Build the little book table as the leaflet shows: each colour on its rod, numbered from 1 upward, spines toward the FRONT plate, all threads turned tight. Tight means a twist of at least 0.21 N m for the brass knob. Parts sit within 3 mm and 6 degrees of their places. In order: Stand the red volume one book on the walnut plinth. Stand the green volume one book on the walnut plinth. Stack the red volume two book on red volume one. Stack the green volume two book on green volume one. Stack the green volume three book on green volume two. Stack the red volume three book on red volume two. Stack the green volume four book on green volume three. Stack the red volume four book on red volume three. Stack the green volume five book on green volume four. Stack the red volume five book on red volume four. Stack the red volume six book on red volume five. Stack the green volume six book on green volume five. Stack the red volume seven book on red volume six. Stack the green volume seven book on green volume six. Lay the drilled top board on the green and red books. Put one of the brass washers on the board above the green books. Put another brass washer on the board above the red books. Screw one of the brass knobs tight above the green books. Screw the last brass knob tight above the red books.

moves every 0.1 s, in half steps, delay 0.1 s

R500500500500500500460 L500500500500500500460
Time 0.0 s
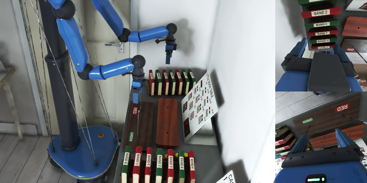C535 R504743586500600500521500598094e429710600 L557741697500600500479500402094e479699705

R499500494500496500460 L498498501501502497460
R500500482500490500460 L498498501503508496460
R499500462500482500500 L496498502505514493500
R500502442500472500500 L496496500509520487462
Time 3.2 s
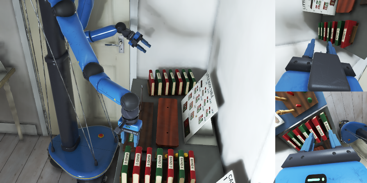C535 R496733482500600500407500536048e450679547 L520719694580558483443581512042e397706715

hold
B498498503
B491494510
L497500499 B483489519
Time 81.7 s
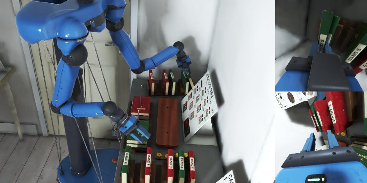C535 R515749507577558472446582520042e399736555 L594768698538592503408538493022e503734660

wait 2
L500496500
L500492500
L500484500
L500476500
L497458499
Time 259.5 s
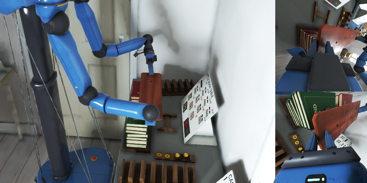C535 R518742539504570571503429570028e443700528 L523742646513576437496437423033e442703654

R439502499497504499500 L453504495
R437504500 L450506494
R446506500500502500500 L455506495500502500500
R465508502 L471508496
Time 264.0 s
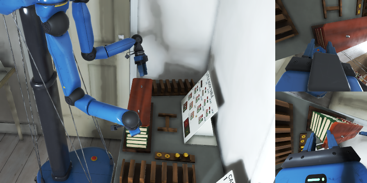C535 R498752526504582557453451574038e426704533 L513747655524589461453476415043e425705648

R486500489487472482500 L500474496523520479500
R486500489487470484500 L500472496523520479500
R487502488487470484500 L500470496522520478500
R487502488487470484500 L502470495521520479500
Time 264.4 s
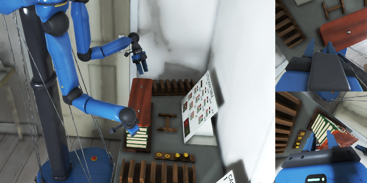C535 R495753523504587548429468563038e423705535 L513740654535590475436503423043e419705645

R487502488488470486500 L502468495521520480500
R487502488488468486500 L499468494523520479500
R485502487487468487500 L500466491522520478500
R485502487487468487500 L500466491522520478500
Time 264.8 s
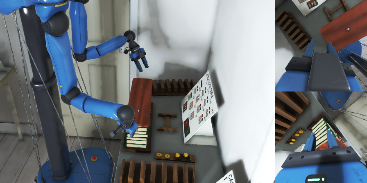C535 R492753520503591542415481548038e421705536 L513734653544588483428523434043e412705644

R487504487487468488500 L500466491523520479500
R487504487487468488500 L500466491523520479500
R487504487487468488500 L499466489523520479500
R487504487488468490500 L499468489523520479500
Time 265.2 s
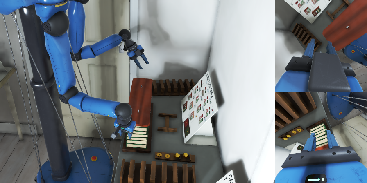C535 R489754518503594533404493527038e418705538 L513726651556582490425546452043e405703644

R485504487488468490500 L499468489522520478500
R485504487487468491500 L498468487522520478500
R487504487487466493500 L497470486522520478500
R487504487488466495500 L497474486523520479500
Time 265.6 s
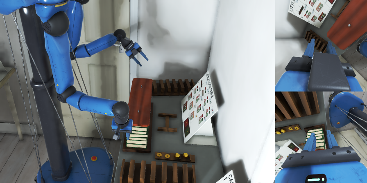C535 R486755515502597525400502502038e415705539 L513719648568573494429565474043e397701645

R486504485488466495500 L499476485523520479500
R486506485488466495500 L498478483521520480500
R486506485488466495500 L497480486520518481500
R484506486487466496500 L499486489514514484500
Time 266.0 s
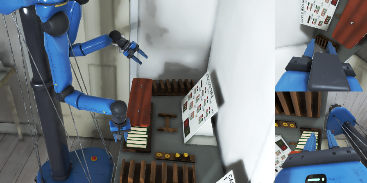C535 R482756511501599515404505472038e412705541 L513713644579561495439579499043e389699647

R484506486487466497500 L498494492509508491500
R487506487489466496500 L498498496504504496500
R487506487487466497500
R486506485488468499500
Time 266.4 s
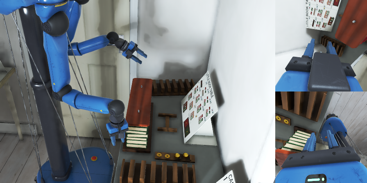C535 R479758508500600507414504450038e409705543 L512712643581558494443582505043e387698647

R488504486491470500500
R490504489493478499500
R493502495494486501500
R496500497
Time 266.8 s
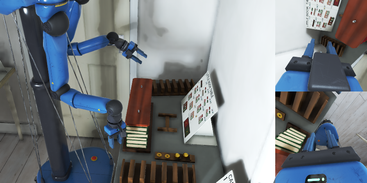C535 R477759505500600500425500434038e407705544 L512712643581558494443582505043e387698647

hold
hold
B501499504
B503495514
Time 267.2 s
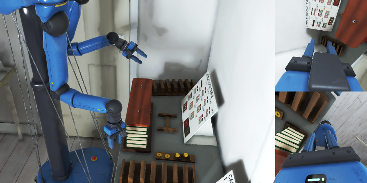C535 R477759505499600500426499432038e407705544 L512712643581558494443582505043e387698647

B507489527
B511483540
B514478552
B516475561
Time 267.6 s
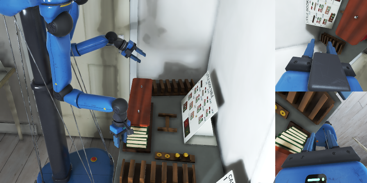C535 R488758508500600499433499425038e417705538 L510712649582558502442582499043e385698638

B518473567
B520472570
B520472571
B518474568
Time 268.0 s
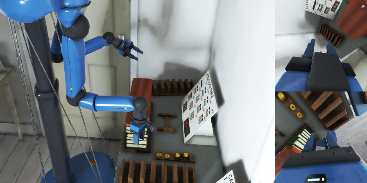C535 R515759517500600499453499412038e437705530 L504712659579558521444582486043e384698621

L501500502 B516476562
B514479552
B511483541
B507489527
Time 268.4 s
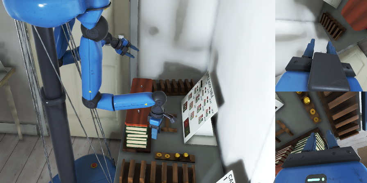C535 R532759526500600499467499406038e453705528 L499712665575558533447582477043e386698609

B503495513
hold
hold
hold
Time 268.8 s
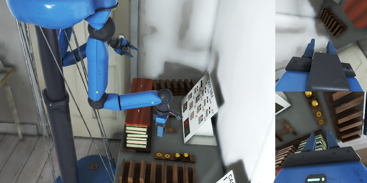C535 R535759529500600499470499405038e455705528 L497712667573558536448582476043e386698607

hold
hold
hold
hold
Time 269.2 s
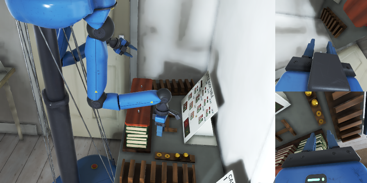C535 R535759529500600499470499405038e455705528 L497712667573558536448582476043e386698607

hold
hold
R498516501
R500536500
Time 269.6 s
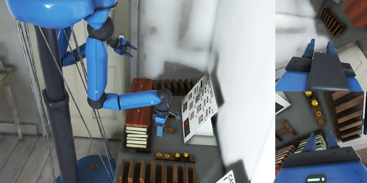C535 R535759529500600499470499405038e455705528 L497712667574558536448582476043e386698607

R502564499
R502586499
R500596500
R498592501
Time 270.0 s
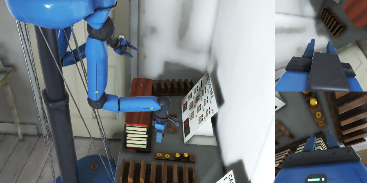C535 R535775529499600499470499405038e457705528 L497712667573558536448582476043e386698607

R498570501501498497500
R500542500
R500520500
hold
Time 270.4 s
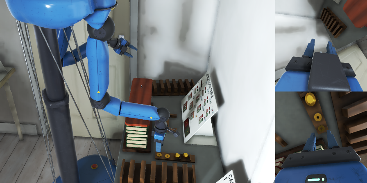C535 R535789529500600500471500404038e459705528 L497712667573558536448582476043e386698607

hold
hold
R499510498
R499522498501502502500
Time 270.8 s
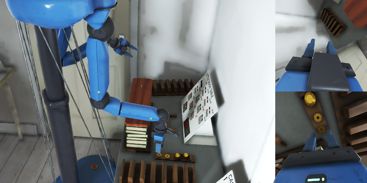C535 R535790529500600500471500404038e459705528 L497712667573558536448582476043e386698607

R501534497
R501540497
R502536499
R500528500
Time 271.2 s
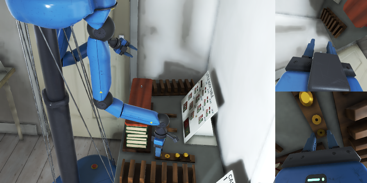C535 R535798529499600500470500405038e463705528 L497712667573558536448582476043e386698607

R498516501
R500506500
hold
hold
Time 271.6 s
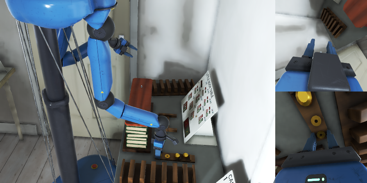C535 R535800529500600500470500405038e464705528 L497712667574558536448582476043e386698607

R500502500
R500502500500500500493
hold
hold
hold
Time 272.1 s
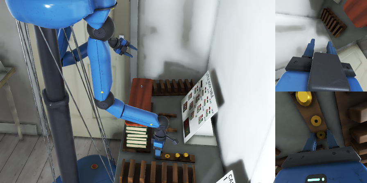C535 R535800529500600500470500405038e463705528 L497712667574558536448582476043e386698607

hold
R500502500500500500493
hold
R500502500501500502493
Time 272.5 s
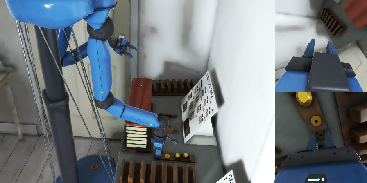C535 R535800529500600500470500405027e463705528 L497712667574558536448582476043e386698607

hold
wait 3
R500500500
R500496500
R500484500
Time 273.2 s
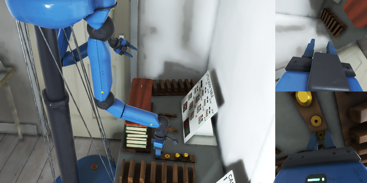C535 R535800529499600501470500405027e463705528 L497712667573558536448582476043e386698607

R500470500
R500460500
R500454500
R500462500
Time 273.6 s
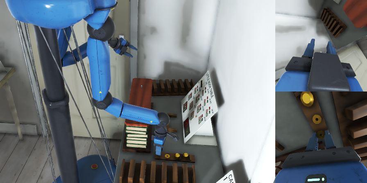C535 R535792529500600501470500405027e460705528 L497712667574558536448582476043e386698607

R500482500
hold
hold
hold
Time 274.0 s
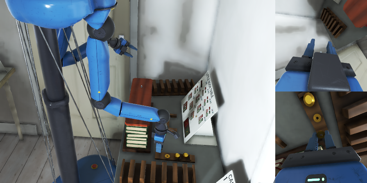C535 R535789529499600501470500405027e459705528 L497712667573558536448582476043e386698607

hold
R502488508500498500500
R506474517500496500500
R512454532500490500500
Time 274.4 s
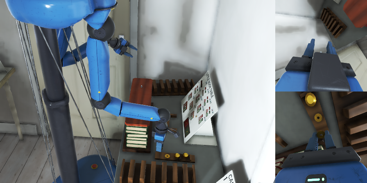C535 R535787531500600500471500404027e459705528 L497712667573558536448582476043e386698607

R513436545500486500500
R512426552500484500500
R509422558500482500500
R501420560501478502500
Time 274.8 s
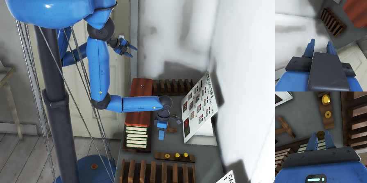C535 R538771542500600500484500401027e460705527 L497712667573558536448582476043e386698607

R491422558501476502500
R478424555503476501500
R466426553503474501500
R447434546501470502500
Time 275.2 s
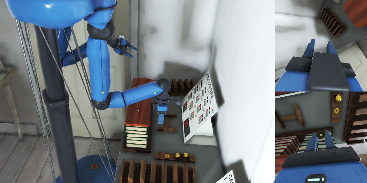C535 R534754554500600500503500400027e459705526 L497712667573558536448582476043e386698607

R432446538501470502500
R419460527500472500500
R410472516500472500500
R408484504501474502500
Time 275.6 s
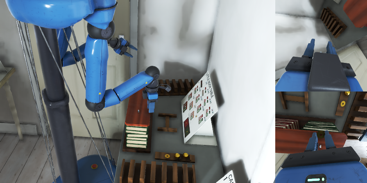C535 R516744561501600500525500403027e450704519 L497712667573558536448582476043e386698607

R415494495501478502500
R436500494501484502500
R460502496501490502500
R481500498
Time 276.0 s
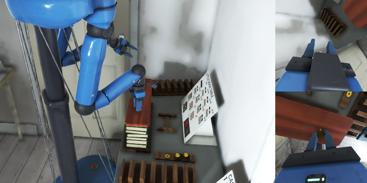C535 R502743560500600500537500407027e442701509 L497712666574558536448582476043e386698607

hold
hold
hold
R506506504
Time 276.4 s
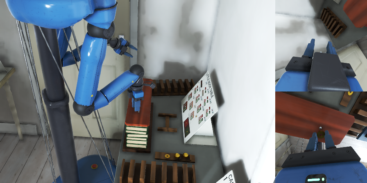C535 R502743560500600500537500407027e442701509 L497712667573558536448582476043e386698607

R513512504
R514512506499498498500
R512508505
R506506504500500500500
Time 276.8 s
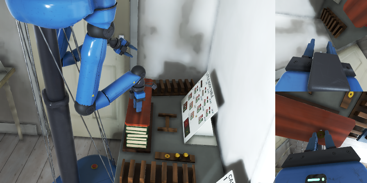C535 R504746561500600500538500407027e444701511 L497712667573558536448582476043e386698607

R503504501
R500504500
R500506500
R500506500
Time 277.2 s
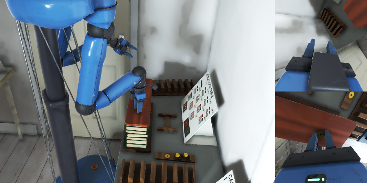C535 R505747561500600500538500407027e444701511 L497712667573558536448582476043e386698607

R500506500
hold
hold
hold
R500504500
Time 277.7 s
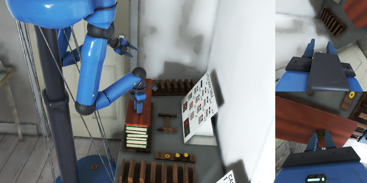C535 R505748561500600500538500407027e444701511 L497712667573558536448582476043e386698607

R500510500
R500510500
R500506500500500500510
hold
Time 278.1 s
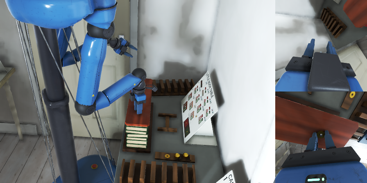C535 R505750561500600500538500407027e444701511 L497712667573558536448582476043e386698607

hold
hold
hold
hold
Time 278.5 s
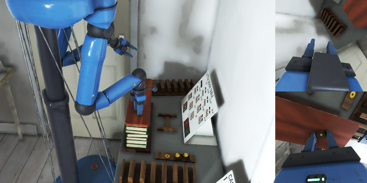C535 R505750561500600500538500407037e444701511 L497712667573558536448582476043e386698607

hold
R500492500
R500486500
R503482501
R507480501500502500500
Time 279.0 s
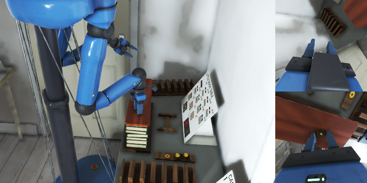C535 R505747561500600500538500407037e444701511 L497712667573558536448582476043e386698607

R525480496500510500500
R547484490500518500500
R567500482500526500500
R581518473500532500500
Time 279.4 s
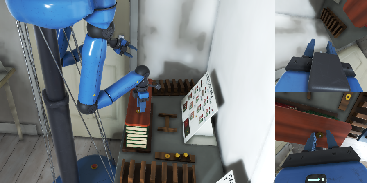C535 R512744560500600500528500404037e448703518 L497712667574558536448582476043e386698607

R582536463500534500500
R576548455499532498500 L503498501
R567558451497530499500 L506490504501500497500
R559566448497528499500 L515478508503500496500
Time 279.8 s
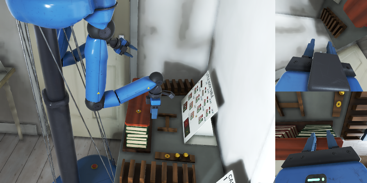C535 R530753551500600501503501400037e456705525 L497712667574557536448582476043e387698608

R549570446499526498500 L531460518504500494500
R542576445499524498500 L545444527504500491500
R538580445499522498500 L552434532506500490500
R534582447499522498500 L556428532507500487500
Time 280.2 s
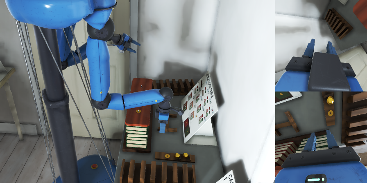C535 R540769539499600500484500401037e463705528 L505702671577552537453585478043e398702614

R526580449499520498500 L554430531507502487500
R519572453499518498500 L547438528506502490500
R512554465499514498500 L533454521505500493500
R507536479499508498500 L520472513
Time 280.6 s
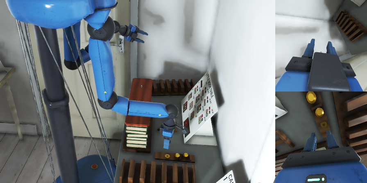C535 R546786528499600501469500405037e469705528 L516688678581544539460590483043e411705621

R502516490 L507486505501500497500
R498504496
L498500501
hold
